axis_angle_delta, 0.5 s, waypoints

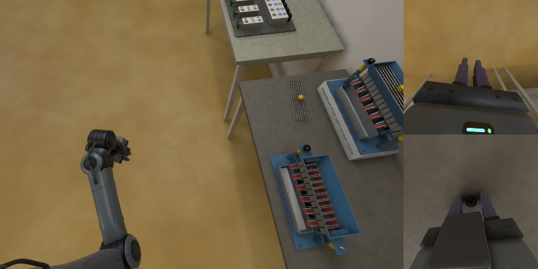R -2 -863 18, 0 -27 -96, -100 1 0, 44. L 361 370 83, 0 0 -100, 100 0 0, 17. Base. Camera 215 9 866, 36 6 -93, 16 -99 0

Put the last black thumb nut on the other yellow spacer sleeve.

right position: 0.0 0.0 0.1; rotation: -0.44 -0.54 0.72 0.1; gripper: 2.2
left position: 0.0 0.0 0.0
base: 0.0 0.0 0.0
